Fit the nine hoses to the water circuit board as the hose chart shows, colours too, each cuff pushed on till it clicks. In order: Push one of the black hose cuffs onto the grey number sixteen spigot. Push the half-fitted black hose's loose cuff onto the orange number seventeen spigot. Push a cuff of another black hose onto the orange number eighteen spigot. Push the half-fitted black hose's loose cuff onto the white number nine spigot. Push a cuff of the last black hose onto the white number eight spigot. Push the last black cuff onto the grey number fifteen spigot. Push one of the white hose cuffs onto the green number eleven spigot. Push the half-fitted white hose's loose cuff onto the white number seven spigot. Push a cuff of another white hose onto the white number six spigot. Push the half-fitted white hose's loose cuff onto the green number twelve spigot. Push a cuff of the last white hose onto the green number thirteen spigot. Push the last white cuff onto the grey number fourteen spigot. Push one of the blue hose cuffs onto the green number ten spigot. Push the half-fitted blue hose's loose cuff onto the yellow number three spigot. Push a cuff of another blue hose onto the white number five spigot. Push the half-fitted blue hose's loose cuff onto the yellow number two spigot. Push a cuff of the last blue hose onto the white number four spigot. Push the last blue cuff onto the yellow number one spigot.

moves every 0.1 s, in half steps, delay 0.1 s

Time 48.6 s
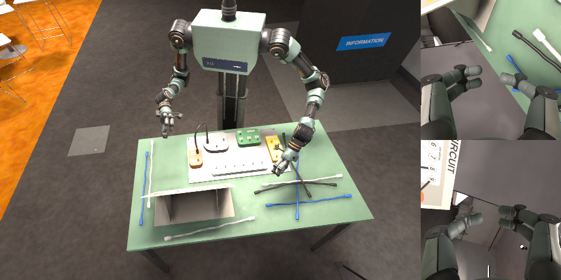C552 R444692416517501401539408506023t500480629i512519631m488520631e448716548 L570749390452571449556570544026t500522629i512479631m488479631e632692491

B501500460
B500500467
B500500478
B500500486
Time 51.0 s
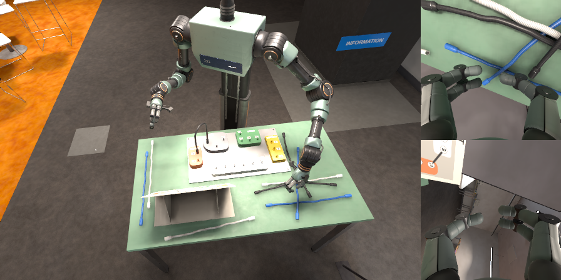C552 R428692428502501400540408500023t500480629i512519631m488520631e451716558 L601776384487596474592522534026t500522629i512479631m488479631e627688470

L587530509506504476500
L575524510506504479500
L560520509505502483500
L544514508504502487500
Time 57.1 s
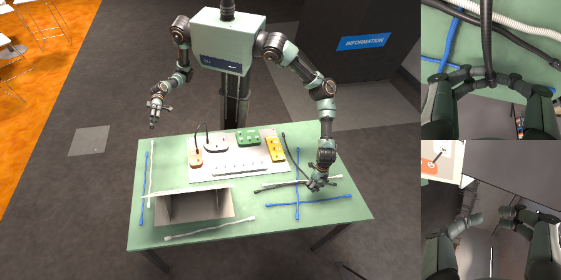C552 R428692428502501400540408500023t500480629i512519631m488520631e451716558 L630785389502596474594507533010t500515629i512487630m488489630e630685471

Lm500513493
hold
hold
L476496514506502505500
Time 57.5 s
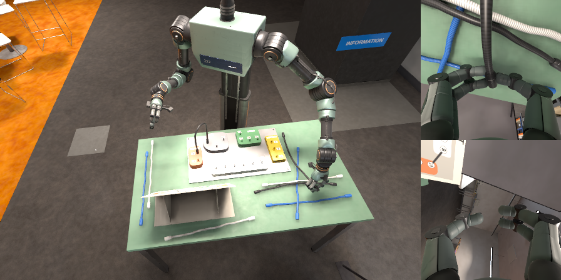C552 R428692428502501400540408500023t500480629i512519631m488520631e451716558 L630785389502596474594507533010t500515629i512487630m488489630e630685471

L454494526512502511500
L438490535519502515500
L428490542522502518500
L418490550523502519500
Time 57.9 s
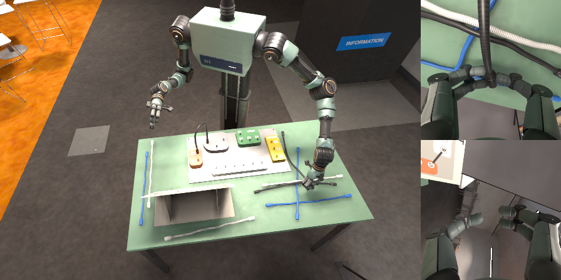C552 R428692428502501400540408500023t500480629i512519631m488520631e451716558 L623784393496598481594510533010t500515629i512487630m488489630e630684471

L410490559528502520500
L409488560529502521500
L409486557528502520500
L405484559528502520500
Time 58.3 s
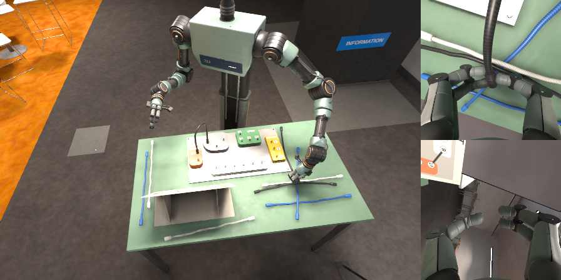C552 R428692428502501400540408500023t500480629i512519631m488520631e451716558 L605783404483598499593517534010t500515629i512487630m488489630e629686473

L405482559528504520500
L405478559529504521500
L407478553528504520500
L413478547523504519500
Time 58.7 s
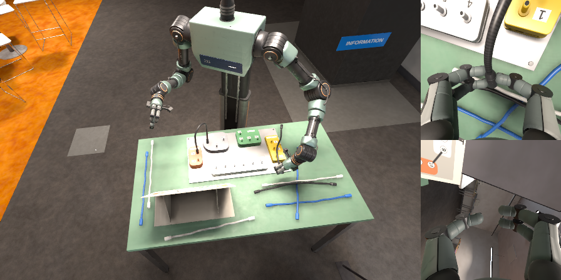C552 R428692428502501400540408500023t500480629i512519631m488520631e451716558 L586779416470593518591522536010t500515629i512487630m488489630e626691474

L424480538520504516500
L440482532516502512500
L457486520512502508500
L475492512
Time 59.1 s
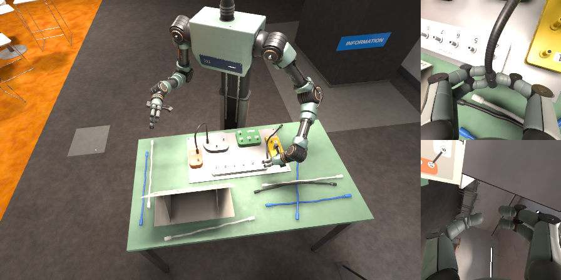C552 R428692428502501400540408500023t500480629i512519631m488520631e451716558 L570775425460586533589527537010t500515629i512487630m488489630e620697476

L492496506
L500498503501500501500
hold
hold
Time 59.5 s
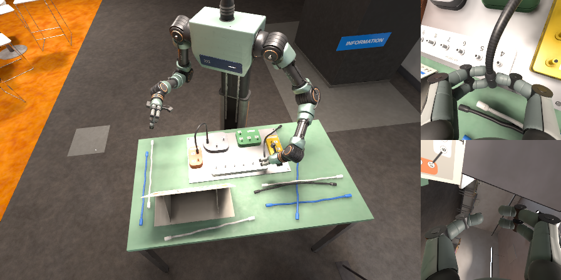C552 R428692428502501400540408500023t500480629i512519631m488520631e451716558 L567774426459584535589527537010t500515629i512487630m488489630e618699476

B500499500
B498490499
B495476498
B492462497
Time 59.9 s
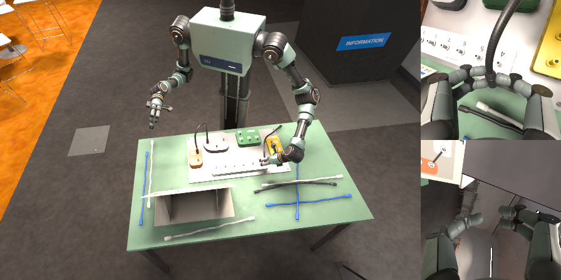C552 R427692428502501400540408499023t500480629i512519631m488520631e450716559 L566775426458584536588528538010t500515629i512487630m488489630e617699476

B492458496
B493465497
B497482498
hold
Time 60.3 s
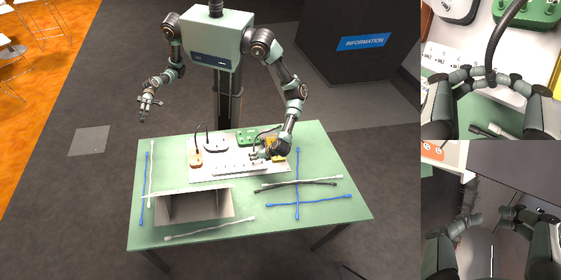C552 R412692440501501400539408500023t500480629i512519631m488520631e437716569 L551774437459584536589527536010t500515629i512487630m488489630e604699485

hold
hold
hold
hold
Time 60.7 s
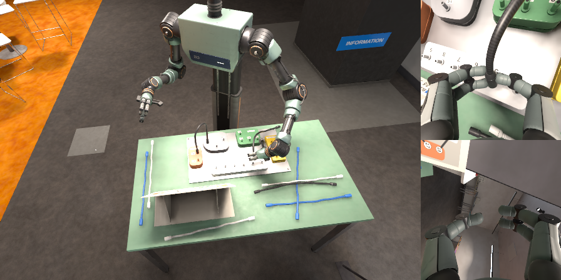C552 R414692438501501400540408499023t500480629i512519631m488520631e438716569 L553775435459583536589528537010t500515629i512487630m488489630e603699485

hold
hold
hold
L506500497500500500500
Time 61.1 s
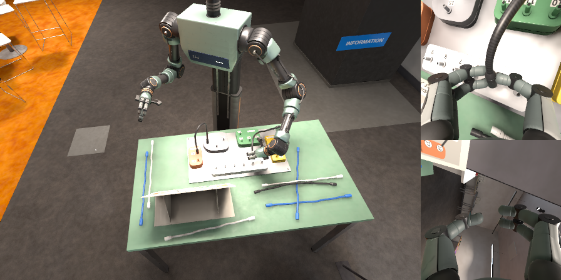C552 R411692440501501400540408499023t500480629i512519631m488520631e437716570 L551774437459584536589527536010t500515629i512487630m488489630e603699485

hold
L500498503500500500500
hold
L488498510501500501500
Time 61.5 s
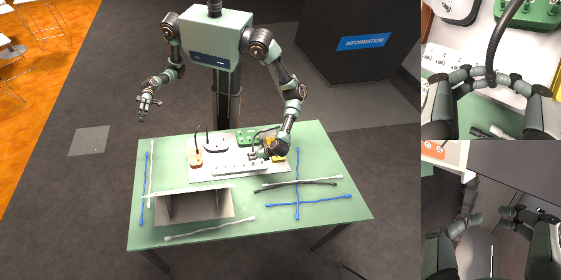C552 R413692439501501400540408499023t500480629i512519631m488520631e437716569 L552775436459584536589528537010t500515629i512487630m488489630e603699485

L470500524504502504500
L453502539509502508500
L440504551513500512500
L429506562516498515500
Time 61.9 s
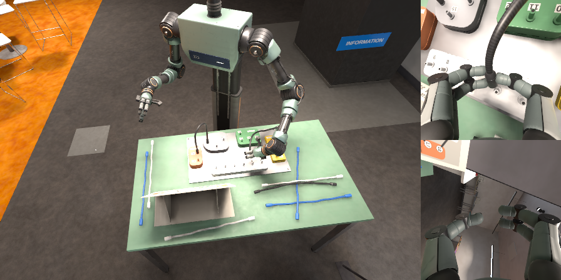C552 R412692440501501400540408499023t500480629i512519631m488520631e437716569 L546775440457581539588529537010t500515629i512487630m488489630e600701487

L419506570519496518500
L409506572521496519500
L404504566523496519500
L400498552523496516500
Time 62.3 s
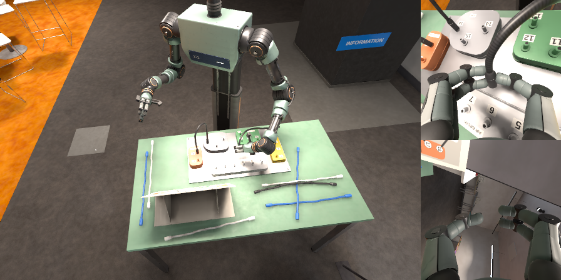C552 R412692440501501400540408499023t500480629i512519631m488520631e437716569 L530776453447570548584534543010t500515629i512487630m488489630e591709494

L394494535520494513500
L390490516520494511500
L389486493519494506500
L394482470517494502500
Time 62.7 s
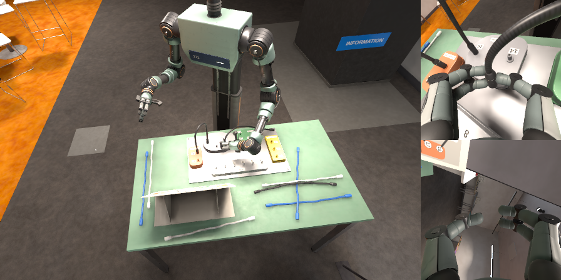C552 R412692440501501400540408499023t500480629i512519631m488520631e437716569 L508775462439556556579535551010t500515629i512487630m488489630e574716498

L398480452516490501500
L404478439516488501500
L412478433518482501500
L422482437520480502500
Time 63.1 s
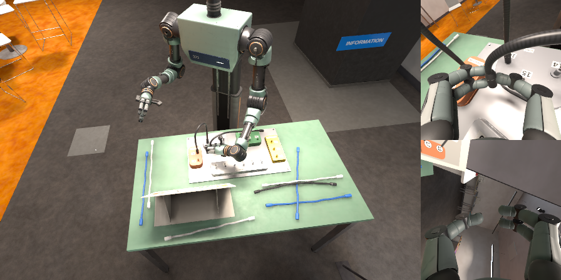C552 R412692440501501400540408499023t500480629i512519631m488520631e437716569 L487772453435548558575529560010t500515629i512487630m488489630e556718488

L437488444520478505500
L454490455517478505500
L473494470513482504500
L484496482509488502500
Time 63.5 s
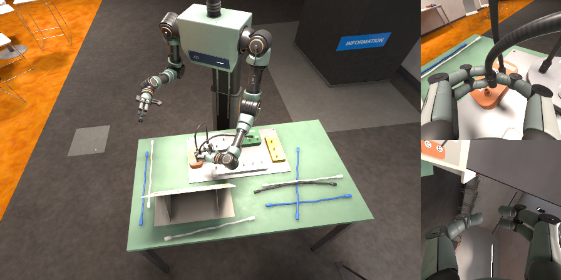C552 R412692440501501400540408499023t500480629i512519631m488520631e437716569 L473769441426539555565521573010t500515629i512487630m488489630e546715476

L494498495504494501500
L499498499
hold
hold
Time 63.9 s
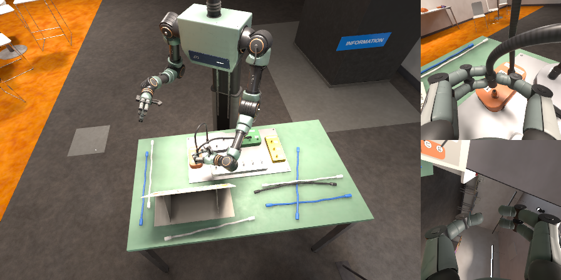C552 R412692440501501400540408499023t500480629i512519631m488520631e437716570 L471768438422535552560519578010t500515629i512487630m488489630e545714474

hold
hold
hold
L501510501499500499500
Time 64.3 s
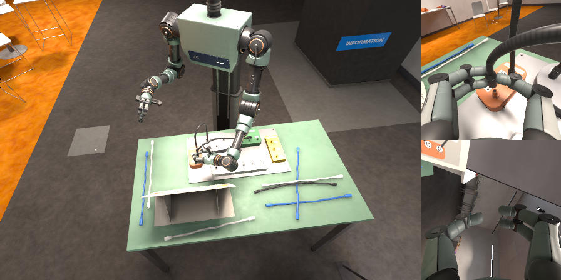C552 R412692440501501400540408499023t500480629i512519631m488520631e437716569 L471768438422536552560519578010t500515629i512487630m488489630e545714474

L502520504500500497500
L502524504500500497500
L502520504500498497500
L501516501
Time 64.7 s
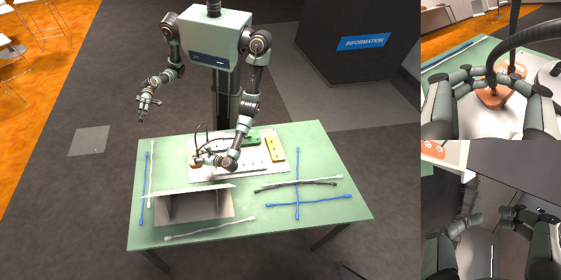C552 R412692440501501400540408499023t500480629i512519631m488520631e437716569 L471772438423537552560518578010t500515629i512487630m488489630e544713473

L501516501
L501514501
L501512501
L501512501
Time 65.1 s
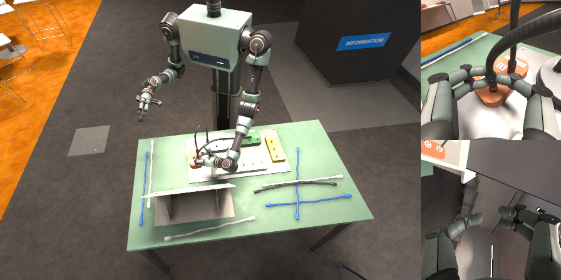C552 R412692440501501400540408499023t500480629i512519631m488520631e437716569 L471775438422537551560518578010t500515629i512487630m488489630e543713471

L501514501
L501520501
L503522500
L503524500
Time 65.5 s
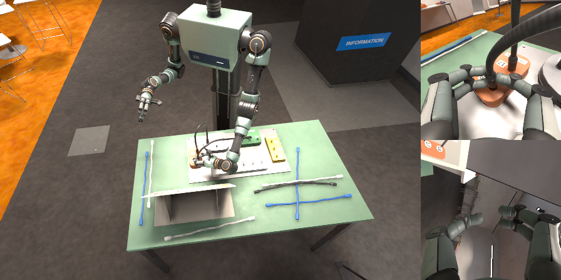C552 R412692440501501400540408499023t500480629i512519631m488520631e437716569 L470778439422537551560518578010t500515629i512487630m488489630e542711469

L504526501
L504520501
hold
L504510501
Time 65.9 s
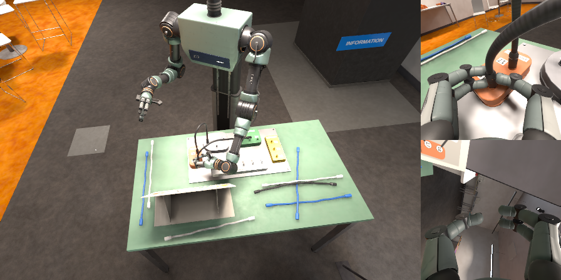C552 R412692440501501400540408499023t500480629i512519631m488520631e437716569 L470780439422536551560519578010t500515629i512487630m488489630e540709465

L504504501500500497500
L504498501
L504494501
hold
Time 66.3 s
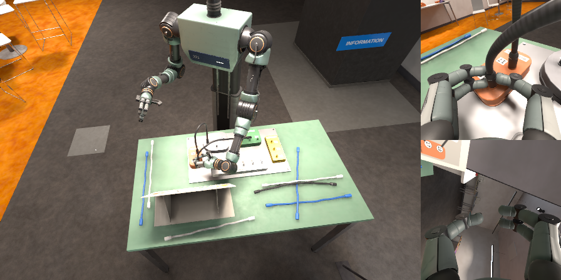C552 R412692440501501400540408499023t500480629i512519631m488520631e437716569 L470780439423538551560518578010t500515629i512487630m488489630e541711468

hold
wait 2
Li500513493
Lt500489493i500509495m500508495
Lt500498498i500501498m500499498
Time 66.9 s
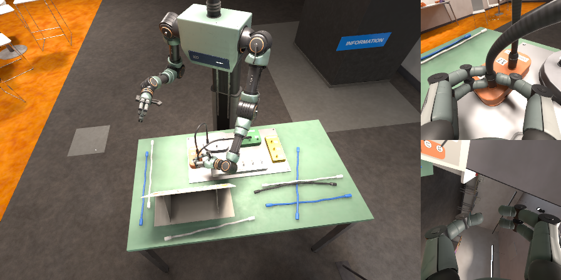C552 R412692440501501400540408499023t500480629i512519631m488520631e437716569 L470780439423538551560518578010t500515629i512487630m488489631e541711468

Lt500505500i500495500m500492500
Lt500506500i500494500m500491500
Lt500506501i500494500m500492500
Lt500503500i500497500m500497500
hold
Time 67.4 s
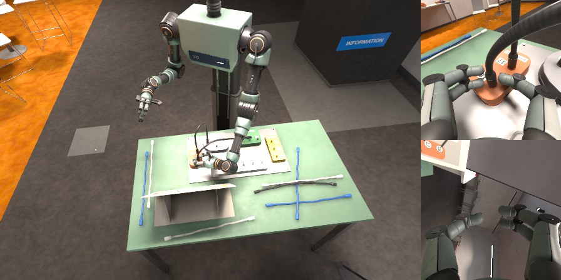C552 R412692440501501400540408499023t500480629i512519631m488520631e437716570 L471779438423538551560518578022t500520629i512481630m488481630e541711468

Lt500499500
hold
L503496500
L511494494
L522490488
L537486480
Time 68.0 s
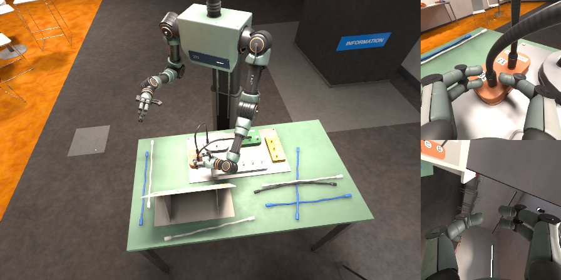C552 R412692440501501400540408499023t500480629i512519631m488520631e437716569 L471779438423538551560518578023t500520630i512480630m488480630e542711468

L550482475
L559482481500494489500
L560484491499486477500
L561484502497482470500
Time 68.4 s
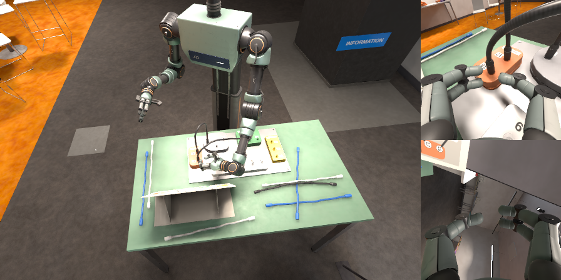C552 R412692440501501400540408499023t500480629i512519631m488520631e437716569 L481776433423540550560516579023t500520630i512480630m488480630e549712469

L561482505496482469500
L557482509496482469500
L554482509496482469500
L553482511494482468500
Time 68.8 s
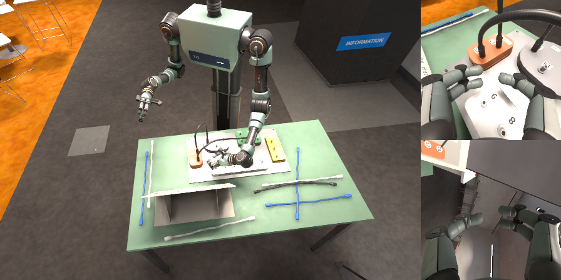C552 R412692440501501400540408499023t500480629i512519631m488520631e437716570 L493773433428558539552506585023t500520630i512480630m488480630e562716481

L553482513494480468500
L552480518493480469500
L552480521492480471500
L552482523492478471500
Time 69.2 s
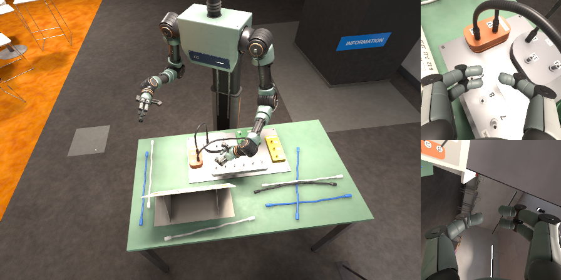C552 R412692440501501400540408499023t500480629i512519631m488520631e437716569 L504770435439574527540500592023t500520630i512480630m488480630e573715491

L553484525492478471500
L552484529492476471500
L552484532493476472500
L552488538492474473500
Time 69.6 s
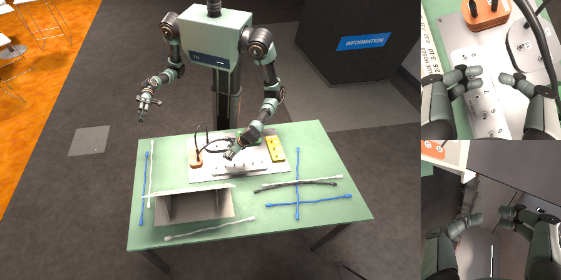C552 R412692440501501400540408499023t500480629i512519631m488520631e437716569 L515767439452587513524499597023t500520630i512480630m488480630e583712500

L553490540492474473500
L553494546493472475500
L552496550495472476500
L553500555493470478500
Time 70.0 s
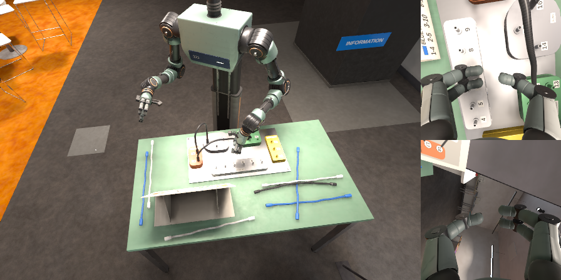C552 R412692440501501400540408499023t500480629i512519631m488520631e437716569 L526766447468595501506501600023t500520630i512480630m488480630e591708511

L552504556492470479500
L549508559494468480500
L546510562495466482500
L544514562494466483500
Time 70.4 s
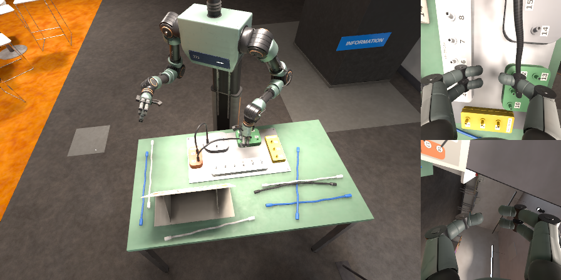C552 R412692440501501400540408499023t500480629i512519631m488520631e437716569 L537767458483598491484506599023t500520630i512480630m488480630e594702526

L542518563494466483500
L538518562494470483500
L529516554494474486500
L523514546494478489500
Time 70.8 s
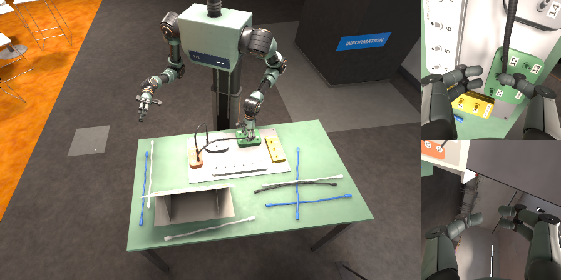C552 R412692440501501400540408499023t500480629i512519631m488520631e437716569 L546770470497599485463513592023t500520630i512480630m488480630e588695545

L515510533495484493500
L509506519498490496500
L505502510500496497500
hold
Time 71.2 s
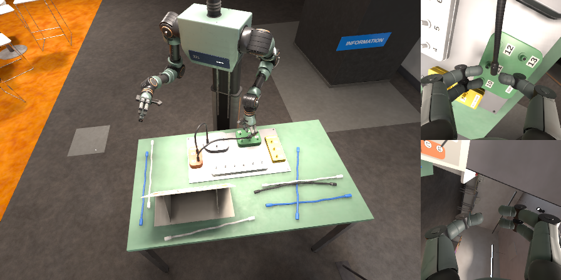C552 R412692440501501400540408499023t500480629i512519631m488520631e437716569 L550772477505598481453519586023t500520630i512480630m488480630e581690555

hold
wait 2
L499500499
L500502497
hold
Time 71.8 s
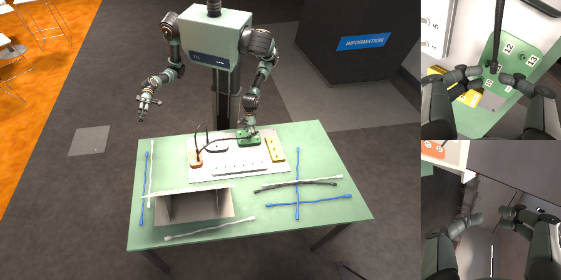C552 R412692440501501400540408499023t500480629i512519631m488520631e437716569 L550772477505598482453519586023t500520630i512480630m488480630e580690556

hold
hold
L501512501496498499500t500502500i500499500m500498500
L501526501491496498500
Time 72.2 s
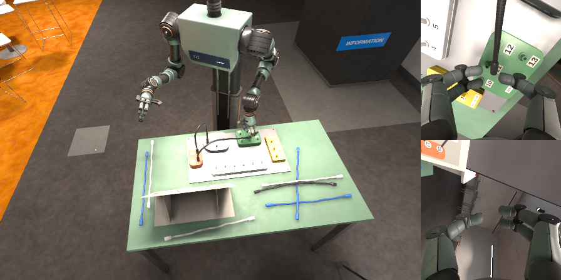C552 R412692440501501400540408499023t500480629i512519631m488520631e437716569 L550773477505598482453519586023t500520630i512480630m488480630e580690555

L501536501489496498500
L501540499487496496500i500499500
L501536499
L503528497
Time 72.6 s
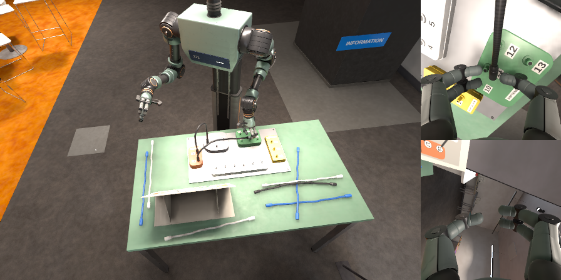C552 R412692440501501400540408499023t500480629i512519631m488520631e437716569 L550779477508597475451526583026t500522630i512479630m488479630e575690557

L503520497
L501514499
L500508500
hold
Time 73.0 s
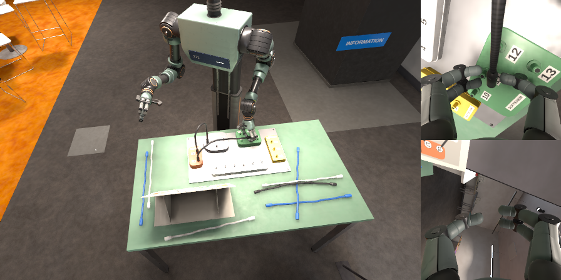C552 R412692440501501400540408499023t500480629i512519631m488520631e437716569 L551784476508596474451527583026t500522630i512479631m488478630e575692556

hold
hold
L503502500499500499500t500496500i500504500m500504500
Lt500495500i500505500m500505500
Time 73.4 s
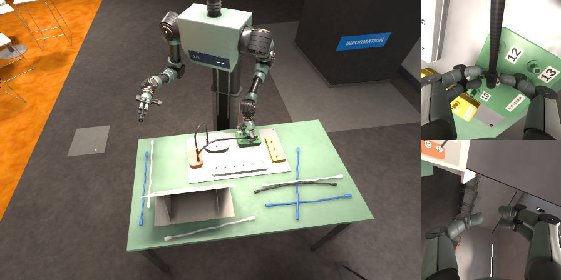C552 R412692440501501400540408499023t500480629i512519631m488520631e437716569 L550784476508596474451527583026t500522629i512479631m488479630e575692556

Li500505500
Li500505500m500505500
Lt500498501i500505500m500505500
Lt500498501i500505500m500505500
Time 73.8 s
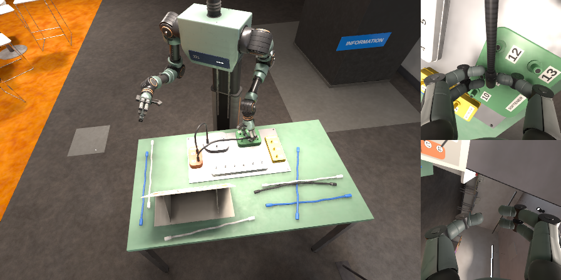C552 R412692440501501400540408499023t500480629i512519631m488520631e437716569 L551784476508596473451527583016t500517629i512484631m488484630e575692556

Lt500502500i500505500m500505500
Li500503500m500505500
Lt500497498i500503498m500502498
L500500503t500490495i500506496m500506496
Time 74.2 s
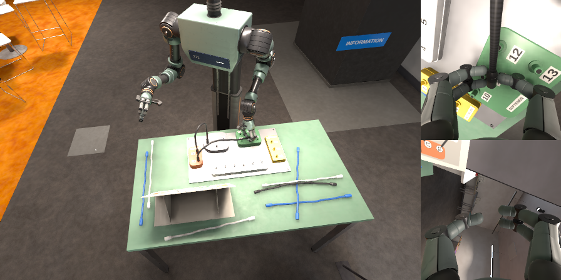C552 R412692440501501400540408499023t500480629i512519631m488520631e437716569 L551784476509596473451527583014t500519629i512487631m488487631e575692556

Lt500484492i500511494m500510494
L500500503t500485492i500512493m500512494
L500498503t500486492i500513493m500513493
L500492503
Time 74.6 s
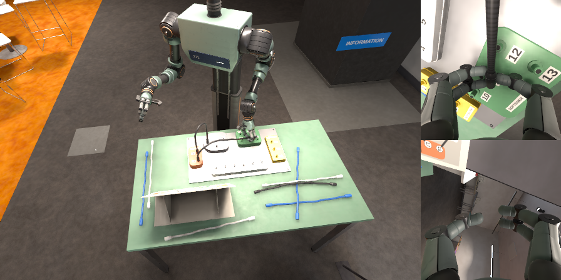C552 R412692440501501400540408499023t500480629i512519631m488520631e437716569 L551784476509596473451527583010t500514628i512487631m488487630e575692556

L500482503
L499466504
L499454504
L499454504
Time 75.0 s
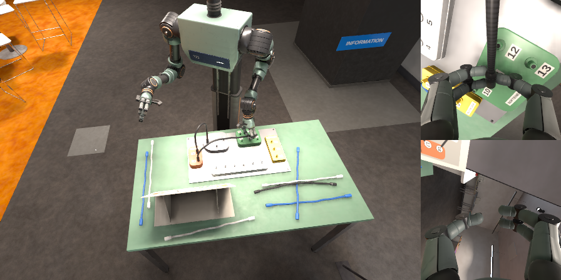C552 R412692440501501400540408499023t500480629i512519631m488520631e437716569 L550780477509596473451527583010t500514628i512487630m488487630e574690558

L499460504
L499478501
hold
L501498499
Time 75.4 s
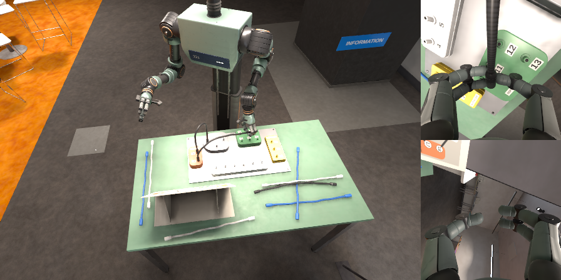C552 R412692440501501400540408499023t500480629i512519631m488520631e437716569 L550773477509596473451527583010t500514628i512487630m488487630e573687561

hold
L499498499
L487500491500504508500
L472500480499510516500
L459500470499514521500
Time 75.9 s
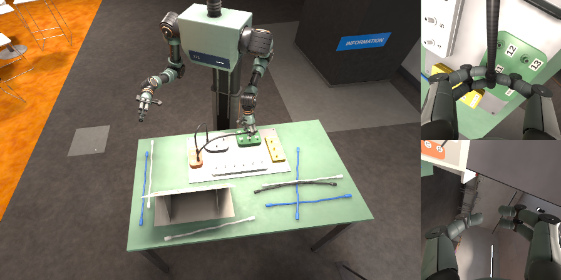C552 R412692440501501400540408499023t500480629i512519631m488520631e437716569 L549773477507596473451526583010t500514628i512487630m488487630e573687560

L450502465498516526500
L443504458497518530500
L439504454497522533500
L436506452497522533500
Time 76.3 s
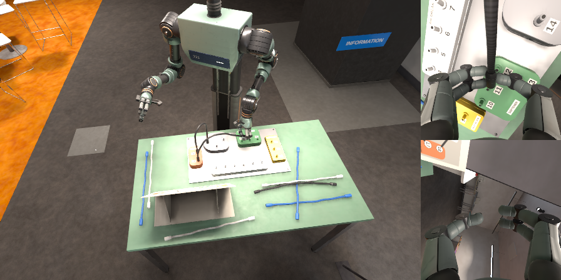C552 R412692440501501400540408499023t500480629i512519631m488520631e437716569 L539774470487595472457520588010t500514628i512487630m488487630e580692553

L436506449499522534500
L437506447499522534500
L440506444497522535500
L444506443497520535500
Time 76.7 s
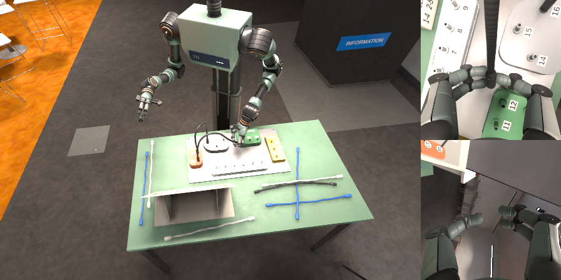C552 R412692440501501400540408499023t500480629i512519631m488520631e437716569 L525775459462589475467512594010t500514628i512487630m488487630e585700540

L447502440499520537500t500487493i500514492
L448500438499518537500
L451498438499516537500
L454496438497514538500
